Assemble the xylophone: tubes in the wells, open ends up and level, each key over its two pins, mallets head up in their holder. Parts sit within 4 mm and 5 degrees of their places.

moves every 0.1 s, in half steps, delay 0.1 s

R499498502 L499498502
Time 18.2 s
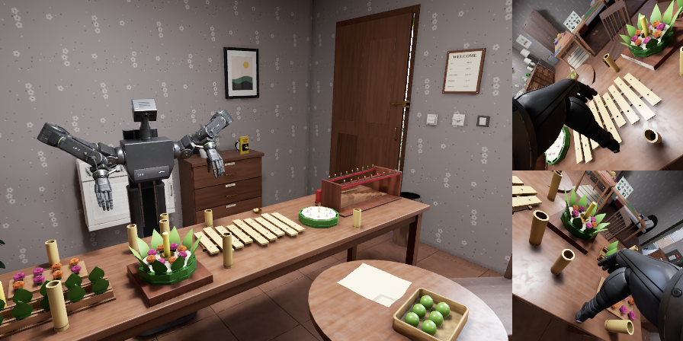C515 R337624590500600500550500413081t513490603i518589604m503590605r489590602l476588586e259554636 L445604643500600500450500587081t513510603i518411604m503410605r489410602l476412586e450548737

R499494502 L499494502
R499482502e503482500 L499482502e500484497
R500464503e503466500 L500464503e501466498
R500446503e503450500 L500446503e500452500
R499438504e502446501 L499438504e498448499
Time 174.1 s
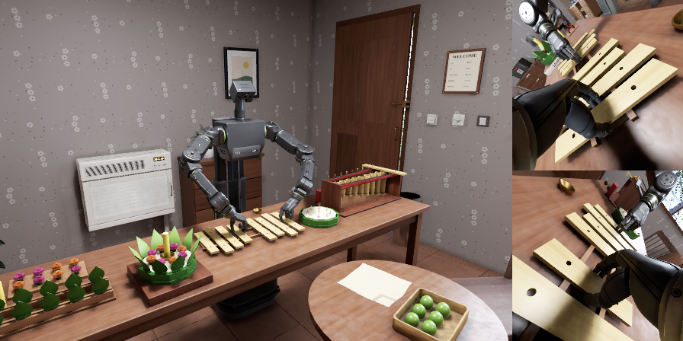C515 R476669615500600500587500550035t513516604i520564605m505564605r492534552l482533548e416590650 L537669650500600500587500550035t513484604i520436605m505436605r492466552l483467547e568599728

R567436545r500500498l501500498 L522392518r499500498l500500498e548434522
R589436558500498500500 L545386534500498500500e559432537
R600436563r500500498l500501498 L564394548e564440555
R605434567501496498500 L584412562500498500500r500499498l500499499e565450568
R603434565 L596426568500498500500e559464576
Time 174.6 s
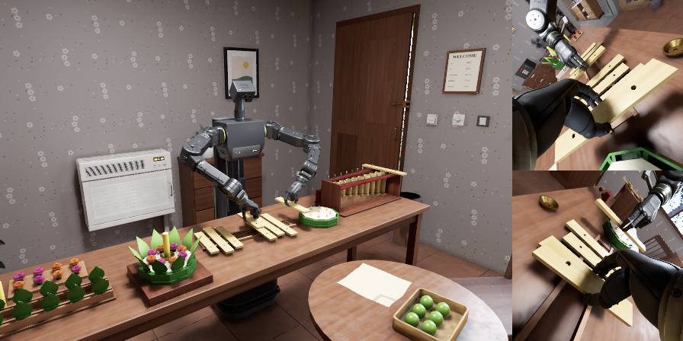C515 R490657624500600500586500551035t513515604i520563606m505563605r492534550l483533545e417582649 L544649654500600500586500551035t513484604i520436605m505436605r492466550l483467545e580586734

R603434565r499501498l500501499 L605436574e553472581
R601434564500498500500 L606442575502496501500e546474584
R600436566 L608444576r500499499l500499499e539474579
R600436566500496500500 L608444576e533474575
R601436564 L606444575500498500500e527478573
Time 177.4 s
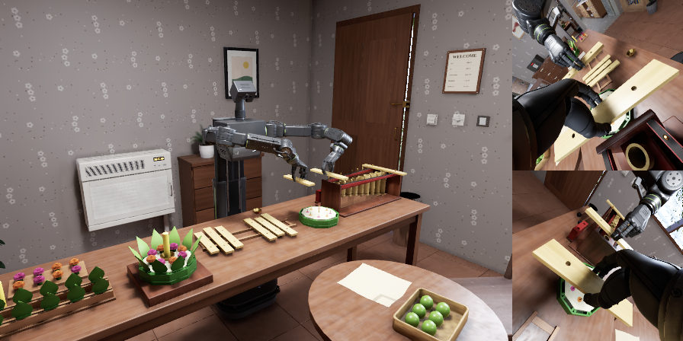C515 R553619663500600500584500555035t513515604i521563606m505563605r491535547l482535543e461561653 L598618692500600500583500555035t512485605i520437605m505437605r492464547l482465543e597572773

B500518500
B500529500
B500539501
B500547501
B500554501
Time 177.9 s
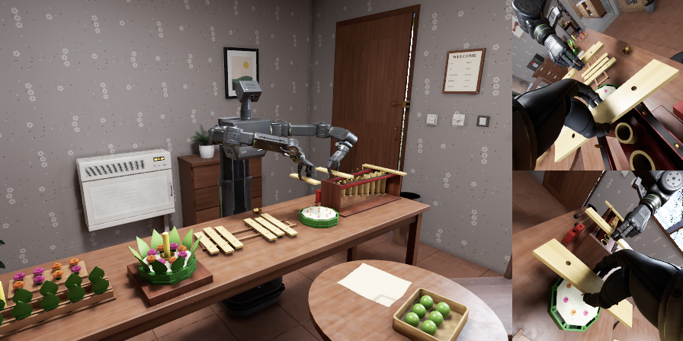C515 R564618670500600500584499555035t514515604i521563606m505563605r491536547l482535543e471561659 L609618700500600500583499555035t512485605i520437605m505437605r492464547l482465543e606572780

B501558501
B501560501
B500561501
B500559501
B500555501
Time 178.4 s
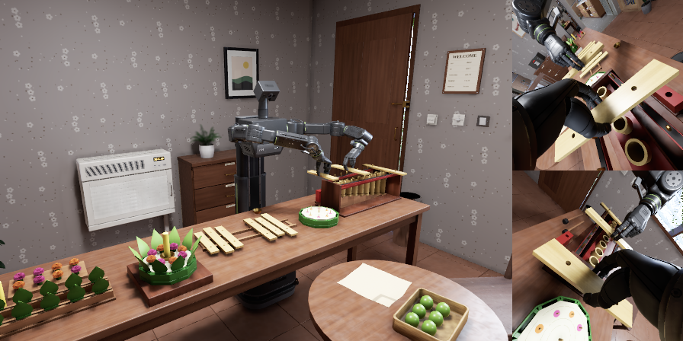C515 R591619687500600500583500555035t514515604i521563606m505563605r491536547l482535543e497561675 L636618717500600500583500556035t512485605i520437605m505437605r492464547l482465543e632572797

Lt501485497m501507499 B500549501
B500542501
B500533501
Rt500515497i499492498m499493498 B500523500
B500512500
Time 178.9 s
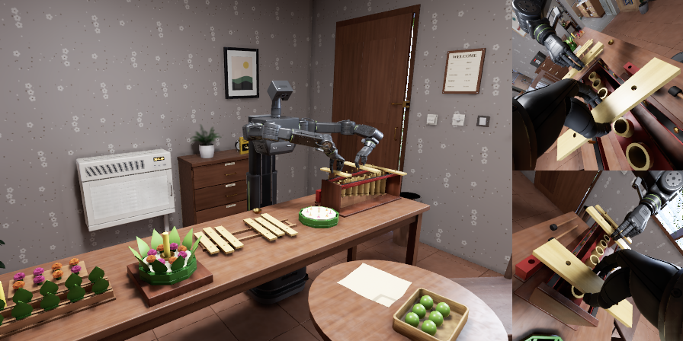C515 R610619701500600500583500556035t514515604i521563606m505563605r491536547l482535543e518561689 L655618731500600500583500556035t512485604i520437605m506437605r492464547l482465543e652572811

hold
hold
hold
hold
hold
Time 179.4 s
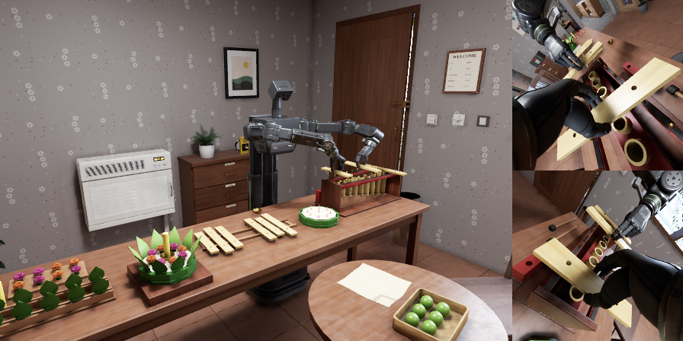C515 R611618701500600500583499556035t513515604i520563605m505563605r491536547l482535543e520561690 L656618731500600500583500556035t512485604i520437605m506437605r492464547l482465543e655572812

hold
hold
hold
R493518500 L494516498503500500500
R493536500 L494534498504500498500
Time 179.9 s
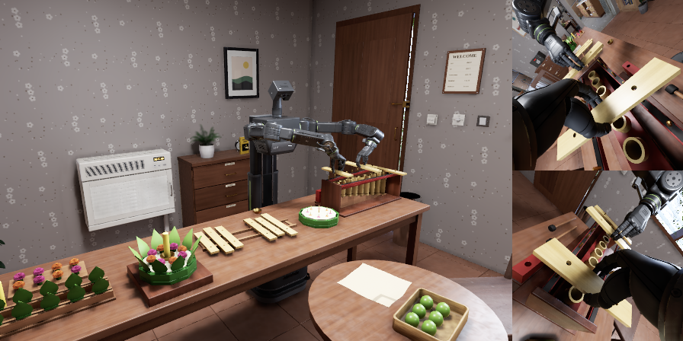C515 R611619701500600500583500556035t513515604i520563605m505563605r491536547l482535543e520561691 L656618731500600500583500556035t512485604i520437605m506437605r492464547l482465543e655572813

R494536498 L496534499
hold
hold
Lt502485497m499507498
hold
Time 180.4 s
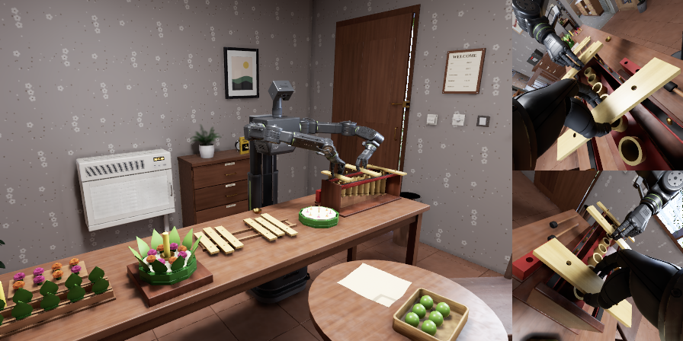C515 R611624701500600500583500556035t513515604i520563605m505563605r491536547l482535543e520564690 L656623731501600502583498556035t512485604i520437605m506437605r492464547l482465543e655574811

hold
hold
R498500503497498500500 L497500500496500499500
R499502504496498499500 L497502500494500498500
R499504504 L497504500
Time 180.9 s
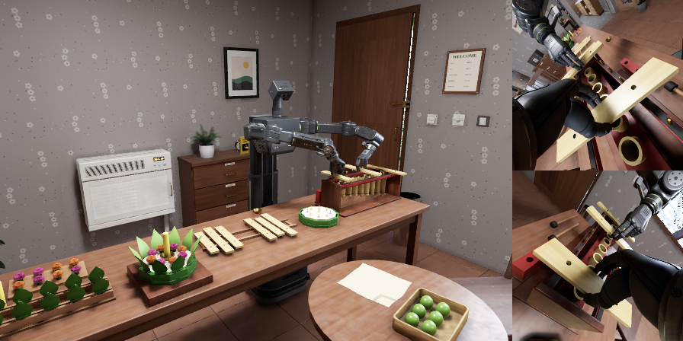C515 R611624701500600500583500556035t513515604i520563605m505563605r491536547l482535543e520564690 L656624731501600501583499556035t513485604i520437605m505437605r492464547l482465543e655574812

R499504502 L497506500
R497508500 L497508500
R496510499 L497510500
R496514502 L497512500
R496514502 L496512502
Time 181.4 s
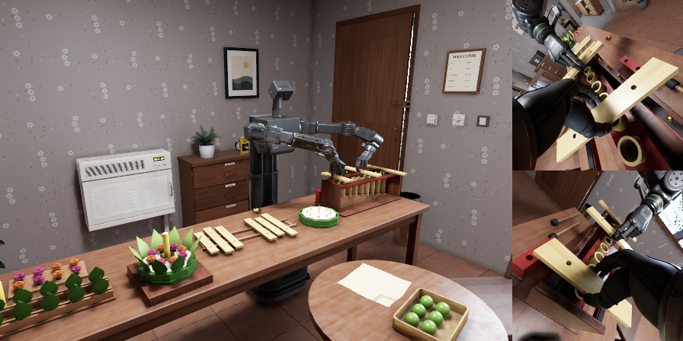C515 R611626701500600498583501556035t513515604i520563605m505563605r491536547l482535543e521565690 L656626731501600499583499556035t513485604i520437605m505437605r492464547l482465543e655575812

R496510502 L496508502
L496504502
hold
R497498500
hold
R497500500 L497500500
R497510500 L497510500
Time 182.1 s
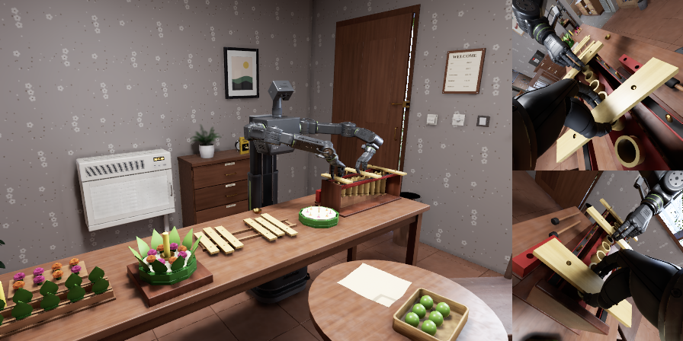C515 R611628701500600498583501556035t513515604i520563605m505563605r491536547l482535543e521566690 L656628731502600499583499556035t513485604i520437605m505437605r492464547l482465543e655575812

R496522502t500512498i499494499m500494498 L497520500t501488498i500505499m500505499
R496520502t500504500i500498500m500498500 L497520500t500496500i500502500m500502500
Rt500499500i500501500m500501500 Lt500501500i500499500m500499500
R497502500t500499500 Lt500501500i500499500m500499500
Rt500499500i500502500m500502500 L496498502t500502500i500498500m500498500
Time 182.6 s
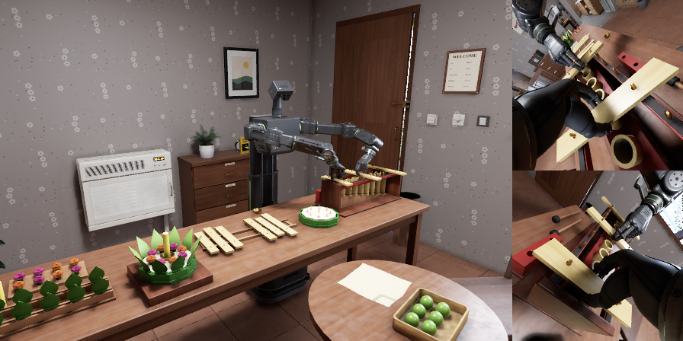C515 R611631701500600498583501556037t513514605i520563605m505563606r491536547l482535543e521568690 L656631731501600499583499556037t513486605i520436605m505436605r492464547l482465543e654577812

Rt500499500i500502500m500502500 Li500498500m500498500
R497494500t500499500 L497494500
R496474499e502482501 L496476499r500500501l500500501
R490454497m500501500r500500501l500500501 L491454496r500503503l501502502
R461450482r500500503l500500502 L468442482r500502505l500501504
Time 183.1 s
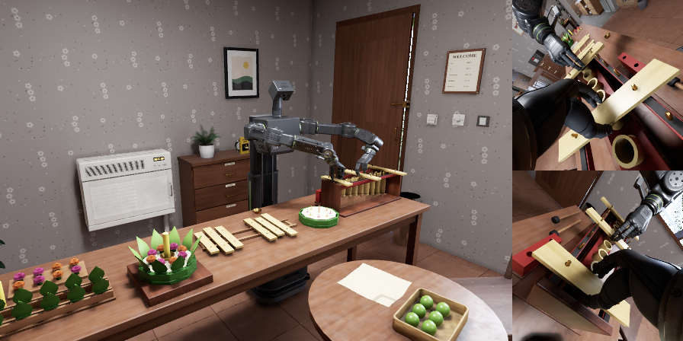C515 R611629701500600498583501556041t513512605i520566605m505566606r491536547l482535543e521567690 L656629731502600499583499556041t513488605i520434605m505434605r492464547l482465543e655576812

R431462463500502500500r500499503l501498503 L441444466500502500500r500501503l500501503e498476472
R402486445r500498505l501498504 L413462446500504500500r500500502e494482457
R389506436502502501500r500500503l500499502 L397480435r500499503l500500501e490490444
R385520434502502501500r500500503l500500502 L390492430499504502500l500500501e487498432
R385524434502504501500r500500503e404514486 L389498432l500500501e485500428
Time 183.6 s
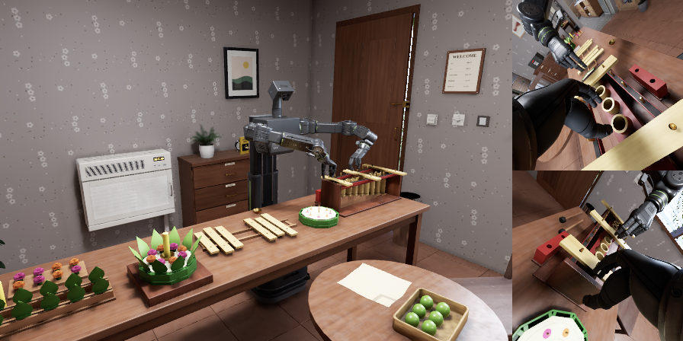C515 R595624691501600498583500555042t513512605i520566605m505567606r492534552l482533547e507563686 L641620721502600500584499554042t513488605i520434605m505434605r492466552l482467547e654572806

R384526435r500500502l500500501e405516492 L391498433499504502500r500500502l500500501e480502425
R384526435500504500500r500500502l500500501e408516499 L391498433r500501502l501501503e472500419
R384526435r500500501l500500501e413522502 L391498433500504500500e468500414
R384524435502504501500l501500501e419522507 L389498432e461498413
R384524435l501500501e426520511 L390498430499504502500e453498411
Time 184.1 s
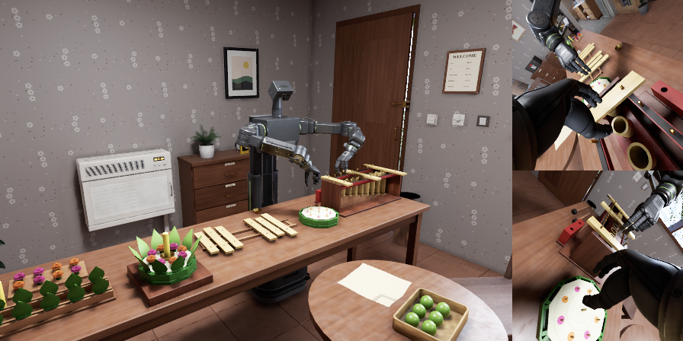C515 R570630676501600499585500553042t513512605i520566605m505567606r492534555l482533548e485567684 L618620705501600500585499552042t513488605i520434605m505434605r492466555l482468550e649572790

R386526436e432520513 L392500431e448500414
R387526438499502502500l500500501e441520514 L394502432499504502500e443502418
R389528436499504502500e448520515 L399506438e439506420
R393540439e459522513 L425522454e449514440
R400556444e474526509 L452536474e465522463
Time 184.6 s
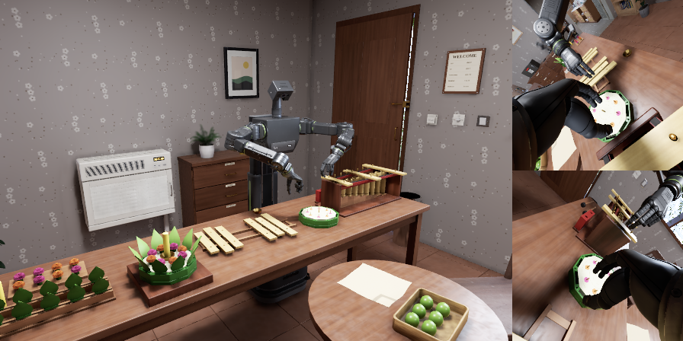C515 R545636661500600500586500551042t513512605i520566605m505567606r492534555l482533550e469571687 L594621689500600500587499550042t513488605i520434605m505434605r492466556l482468550e638571771

R419580455502502501500 L481532489e483520483
R440594467
R464594482499502502500
R483578493
R494548501
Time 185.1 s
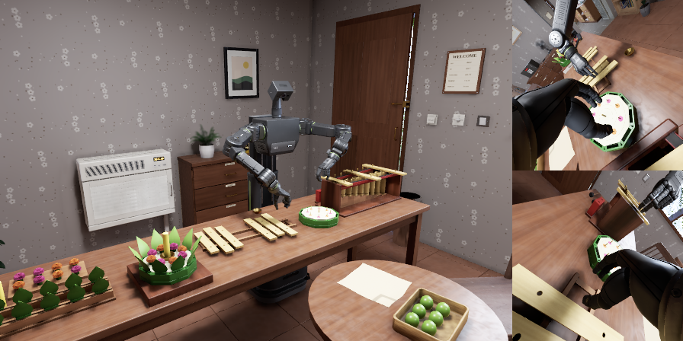C515 R530655652500600500587499550042t513512605i520566605m505567606r492534555l482533550e466580689 L590626687500600500587500550042t513488605i520434605m505434605r492466556l482468550e634574767

R498522503
R500504503
hold
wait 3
R502496504
R507494505 L504498505
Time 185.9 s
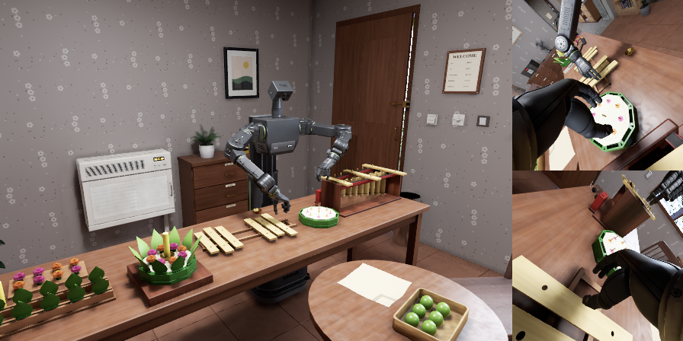C515 R529659652500600500587500550042t513512605i520566605m505567606r492534555l482533550e467583689 L590626687500600500587500550042t513488605i520434605m505434605r492466556l482468550e634574767

hold
hold
hold
hold
B500499500
B500494500
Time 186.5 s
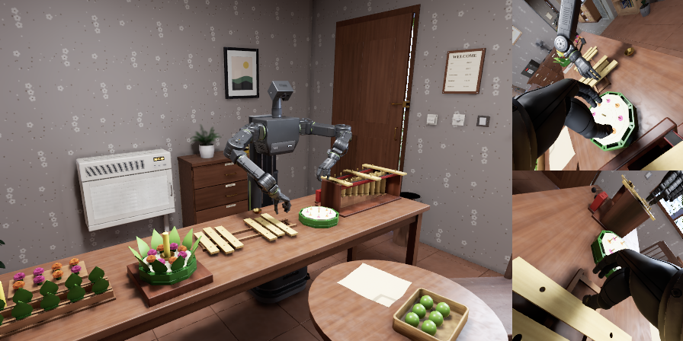C515 R530659652500600500587500550042t513512605i520566605m505567606r492534555l482533550e468583688 L591626687500600500587500550042t513488605i520434605m505434605r492466556l482468550e634574767

B500485500
B500475500
B500465500
B500457500
B500450500
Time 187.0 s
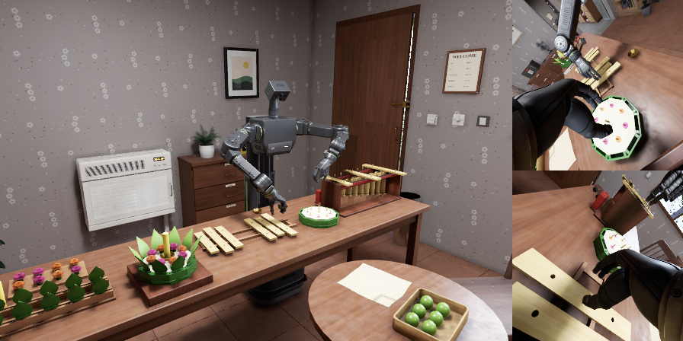C515 R523659647500600499587501550042t513512605i520566605m505567606r492534555l482533550e460583683 L584626682500600500587500550042t513488605i520434605m505434605r492466556l482468550e626574761

B500444500
B500440500
B500438499
B500437499
B500438500
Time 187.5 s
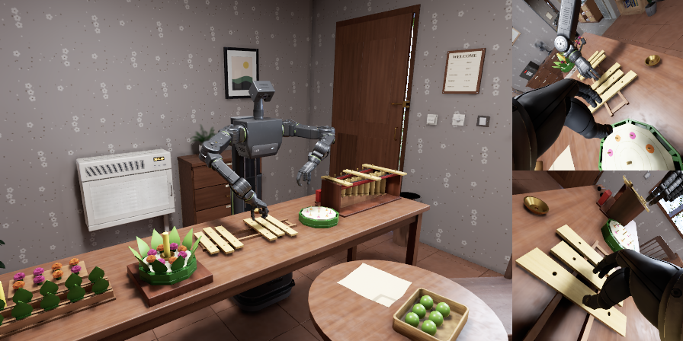C515 R498659630500600500587500550042t513512605i520566605m505567606r492534555l482533550e435583667 L558626665500600500587500550042t513488605i520434605m505434605r492466556l482468550e602574745

B500442500
B500447500
B500452500
B500459500
B500468499
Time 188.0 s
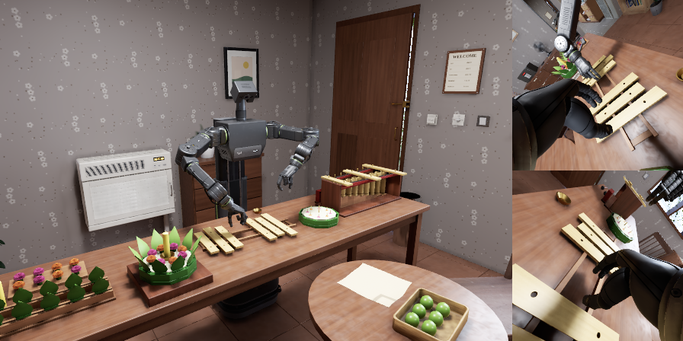C515 R474659615500600500587500550042t513512605i520566605m505567606r492534555l482533550e410583650 L535626649501600500587500550042t513488605i520434605m505434605r492466556l482468550e577574728

B500478500
B500489500
hold
hold
hold
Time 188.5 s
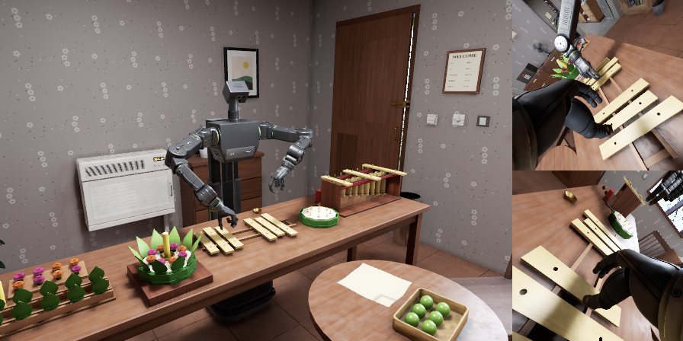C515 R464659608500600500587500549042t513512605i520566605m505567606r492534555l482533550e401583644 L524626642500600500587500550042t513488605i520434605m505434605r492466556l482468550e569574723

R496500502
hold
hold
hold
hold
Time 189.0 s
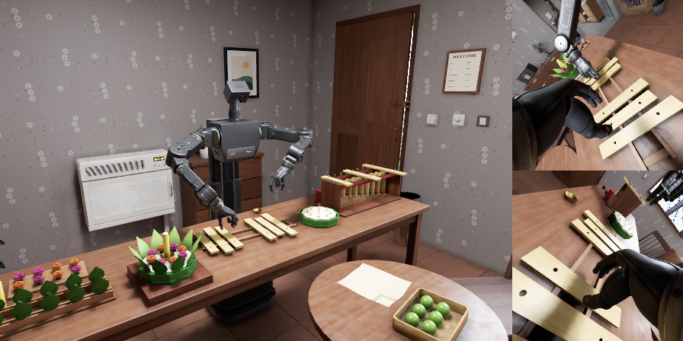C515 R464659608500600500587500549042t513512605i520566605m505567606r492534555l482533550e401583645 L524626643500600500587500550042t513488605i520434605m505434605r492466556l482468550e568574723

hold
hold
hold
R500520503 L500528503
R503538502 L502560504
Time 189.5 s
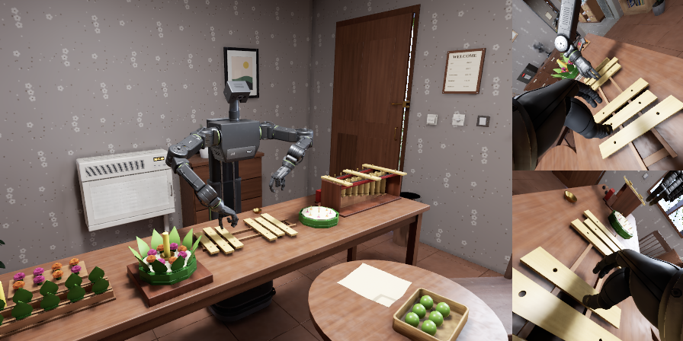C515 R464659608500600500587500550042t513512605i520566605m505567606r492534555l482533550e401583645 L525626643500600500587500550042t513488605i520434605m505434605r492466556l482468550e568574723

R503536502 L502598504
R502520501 L501620506e481566492
R500504503500500500500 L499634504e474572492
R499498504 L501634506e469574492
L499614504e467568494
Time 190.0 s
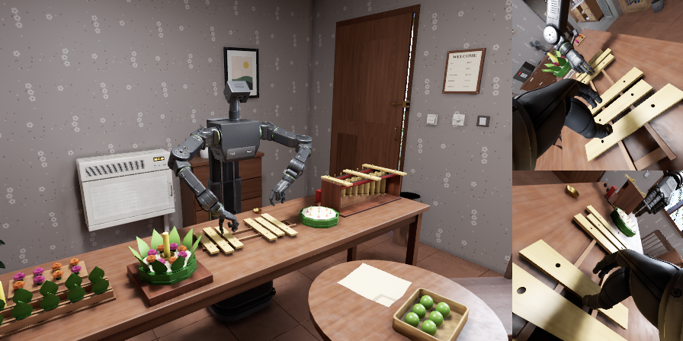C515 R464665608500600500587500550042t513512605i520566605m505567606r492534555l482533550e404586644 L525646643500600500587500550042t513488605i520434605m505434605r492466556l482468550e566585722

L501590506e470556494
L499552504
L500524503
R500498503
hold
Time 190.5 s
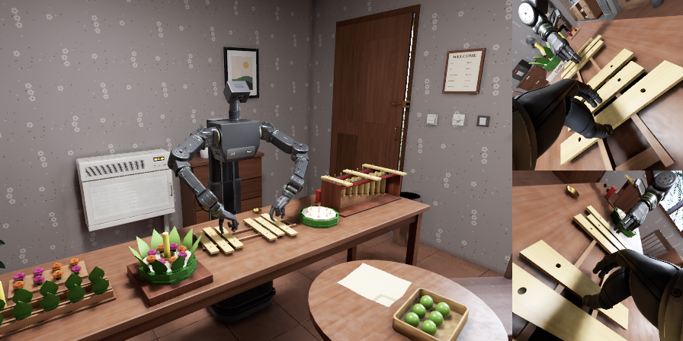C515 R464665608500600500587500550042t513512605i520566605m505567606r492534555l482533550e404586645 L525665643500600500587500550042t513488605i520434605m505434605r492466556l482468550e561596721

hold
R500510503 L500510503
R500524503500498500500 L500522503
R500532503 L500530503
R499530502 L500530503
R500518503
